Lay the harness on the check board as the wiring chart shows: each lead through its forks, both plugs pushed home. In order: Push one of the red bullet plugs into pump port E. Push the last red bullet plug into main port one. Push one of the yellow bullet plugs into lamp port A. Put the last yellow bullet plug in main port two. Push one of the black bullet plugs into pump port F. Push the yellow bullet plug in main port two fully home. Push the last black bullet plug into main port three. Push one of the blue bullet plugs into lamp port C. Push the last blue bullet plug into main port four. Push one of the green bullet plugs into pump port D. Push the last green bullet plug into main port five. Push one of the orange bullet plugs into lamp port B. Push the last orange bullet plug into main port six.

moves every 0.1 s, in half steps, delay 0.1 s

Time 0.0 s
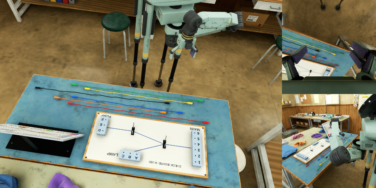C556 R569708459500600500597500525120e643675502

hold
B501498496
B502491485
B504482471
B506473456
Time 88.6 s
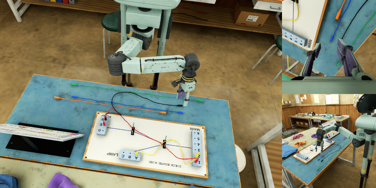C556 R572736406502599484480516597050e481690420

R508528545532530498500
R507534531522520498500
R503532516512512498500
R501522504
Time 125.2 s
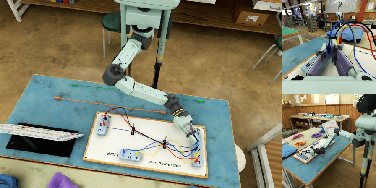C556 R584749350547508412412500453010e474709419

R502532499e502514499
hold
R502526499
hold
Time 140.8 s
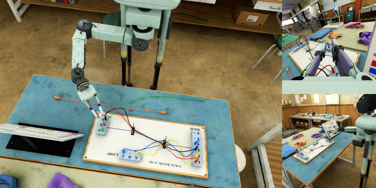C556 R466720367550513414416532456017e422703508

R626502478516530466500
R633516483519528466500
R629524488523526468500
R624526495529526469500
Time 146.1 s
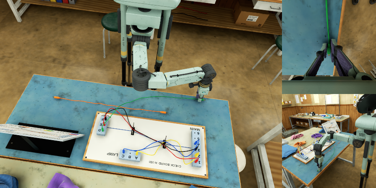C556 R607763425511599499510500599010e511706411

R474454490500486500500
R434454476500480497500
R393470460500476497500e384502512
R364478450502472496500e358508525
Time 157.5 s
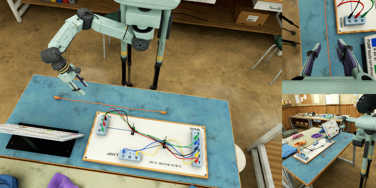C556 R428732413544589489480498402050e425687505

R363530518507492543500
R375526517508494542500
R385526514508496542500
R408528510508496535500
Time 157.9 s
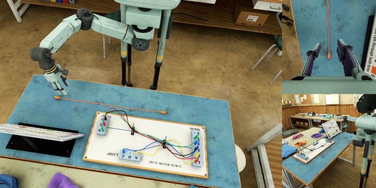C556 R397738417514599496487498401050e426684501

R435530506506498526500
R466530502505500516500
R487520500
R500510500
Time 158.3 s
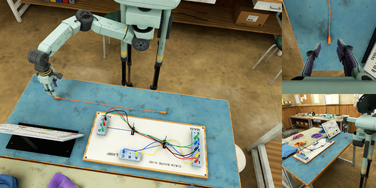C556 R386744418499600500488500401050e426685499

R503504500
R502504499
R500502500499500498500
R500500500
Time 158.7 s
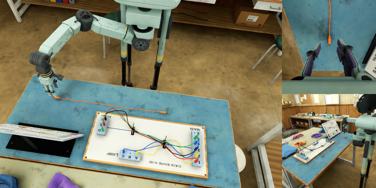C556 R386745418498600501488500401050e426685499

hold
hold
R504528499501500507469
R506556498502500512500
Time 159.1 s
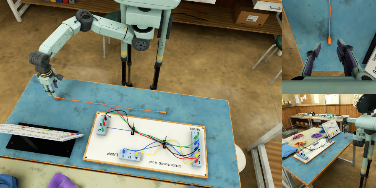C556 R386745418499600500488500401050e426685500

R507570499502500512500
R507566499500502510500
R506556501
R503538500
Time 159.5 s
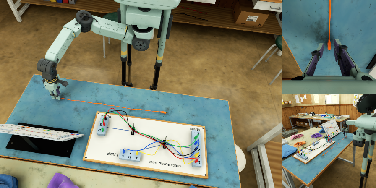C556 R388758418491600501487500401026e425688501

R500518500
hold
R500504500500500500481
hold
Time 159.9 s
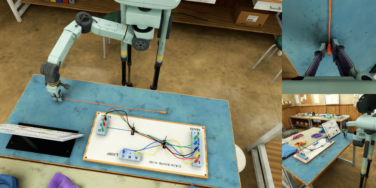C556 R388762418490600501487500401018e424690502

hold
hold
hold
hold
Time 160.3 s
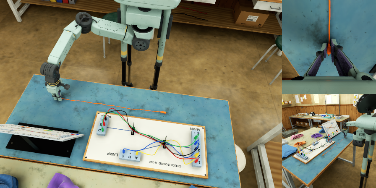C556 R388763417490600501487499401011e424690502

hold
hold
hold
hold
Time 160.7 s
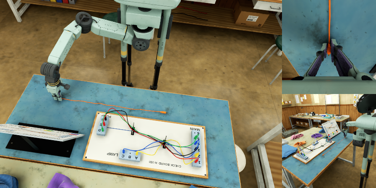C556 R388763418490599501487499401010e424690502

R524486504501496492500
R549468507498492481500
R576446508495490471500e507482528
R597432509493490462500
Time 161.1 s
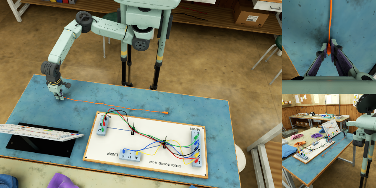C556 R393760418496600500489500401010e424689503

R610426506492490458500
R615424502490492456500
R620420498489496455500
R619422491489498455500
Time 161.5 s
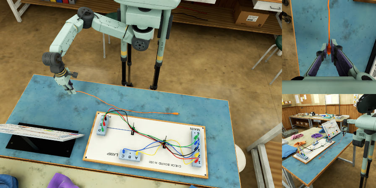C556 R418743419526596493495494400010e426687511

R622424486489500455500e498510510
R620428480489500455500e497512505
R624426475485500456500e495520507
R619430473482500458500e493528503
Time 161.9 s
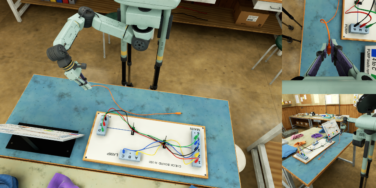C556 R443728416554583486493488401010e425690513

R620432470477500459500e491538505
R622434466473498460500e489546499
R624436466470496463500e488552494
R622440466465494466500e487556484
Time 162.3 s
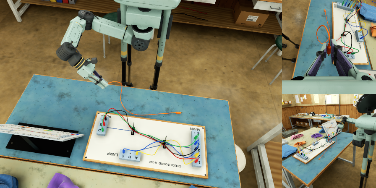C556 R465716410572565476489476404010e424695513

R624446466460492470500e488556476
R626452468460492476500
R627458466458496480500
R626464462459502482500
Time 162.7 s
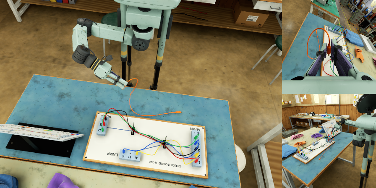C556 R491704403585542467488454412010e421706508

R623474449462510482500e497528448
R621488433465520482500e500502443
R609508419472530481500e507470435
R595526410481538480500
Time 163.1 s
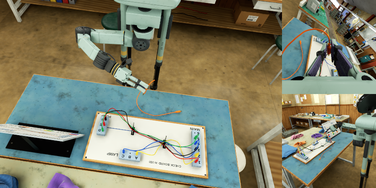C556 R517699393586521453477434428010e421711497

R573548410492542478500
R551570410503544475500
R518580411511546478500e554402402
R493584408516552482500e560422400
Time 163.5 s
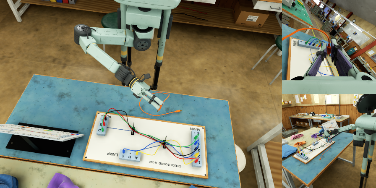C556 R534709374572504430448436443010e426694479

R467574406517556483500e552462406
R453556410516558482500e539504417
R445540416514560479500e532526425
R440528423514562476500e536530427
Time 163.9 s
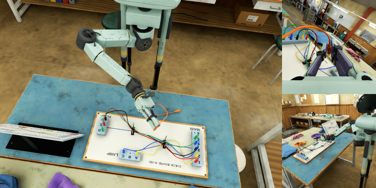C556 R528724353538505408419453464010e437690457

R437520432511564473500
R439514444510564471500
R443518456509562470500
R447520466508562468500
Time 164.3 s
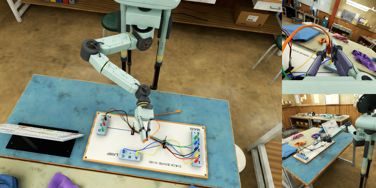C556 R516728341501509400405470496010e442695446

R448526478503564469500
R453530484497564471500e562546434
R461530490490560478500e568536437
R472530497484550487500e561536448
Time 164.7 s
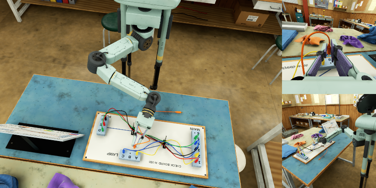C556 R506733335461515409408492538010e452704434

R486536501486532496500
R497544500492514499500
R502536499
R502518499501498502500
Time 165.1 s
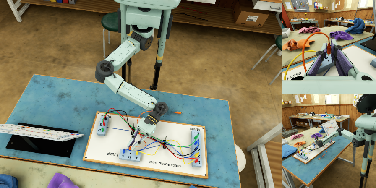C556 R502742335441510420420501559010e462712425

R500508500
R500502500
hold
hold
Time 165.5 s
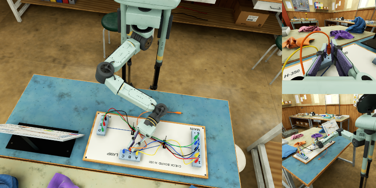C556 R502743335442510419419500559010e462713426

R502508499
R500514497
R499516498
R500514500
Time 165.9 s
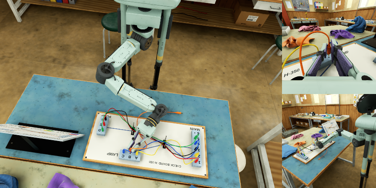C556 R502745334442511419419500559010e462714425

R500512500
R500512500
R500514500
R501518502
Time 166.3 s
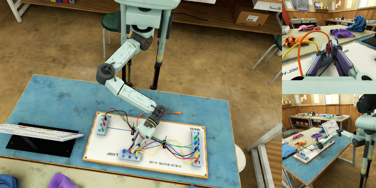C556 R502747334442510419419500559010e462715425

R500522500
R502526499
R502528499
R502530499
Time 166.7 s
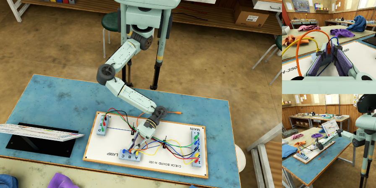C556 R502750335441509419419500559010e463717425

R500524500
hold
hold
R500510500
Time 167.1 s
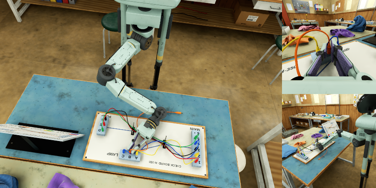C556 R502750335441508419419501559010e463717425

R500500500
R500496500
hold
hold
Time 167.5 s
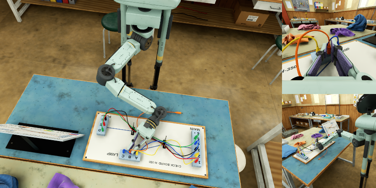C556 R502750334442511419419500559010e462716425

R501496502500500500510
R501496502500500500506
hold
hold
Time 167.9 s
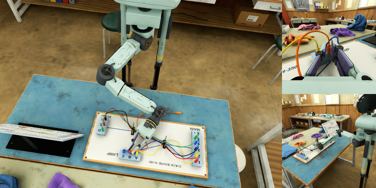C556 R502749335442511419419500559017e462716425

R506494508502498499500
R519482526500496497500
R528458541504488492500
R532434549509476485500e452450536
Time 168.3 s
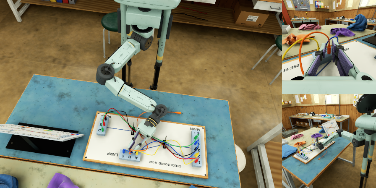C556 R505747338444512418417501556017e460714427

R529428551515466477500
R524442555523460468500
R518464557531460462500
R515480557536466458500
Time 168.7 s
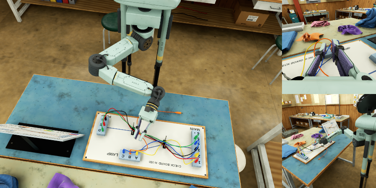C556 R510735348465528411408509539017e449707436

R521490558539478456500
R529494559544488456500
R540496563548498458500
R547498565551508461500
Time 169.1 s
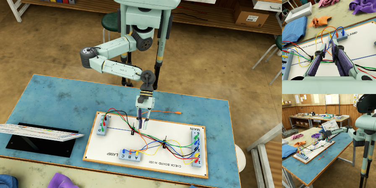C556 R516732362496562421409531529017e438708448

R556500566552516466500e529488463
R559500563550526470500e542480453
R565500561547534472533e551482446
R569502560545538476500e557486443
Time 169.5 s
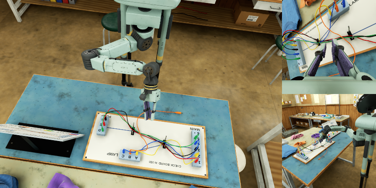C556 R526731374504583444422538549017e443706442

R575504558544542478500e563484444
R577508554539546481500e562464455
R582512550536550484500e564452461
R582512544531552488500e568464460
